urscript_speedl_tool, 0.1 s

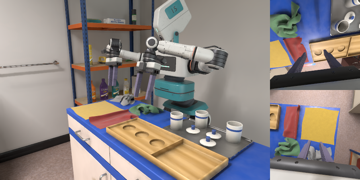R -150 261 1226, -9 97 -21, -60 12 79, 40. L 30 258 926, -22 95 -21, 61 -4 -79, 78. Base. Camera 404, 0 24 97, 100 1 0

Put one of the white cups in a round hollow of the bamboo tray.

speedl(in_tool([0.008, 0.053, -0.025, -0.14, -0.07, -0.01]), a=5) # right
rq_move(176) # right
speedl(in_tool([0.086, 0.119, -0.014, 0.00, 0.00, 0.00]), a=5) # left
rq_move(100) # left
set_base([0.000, 0.000, 0.00])
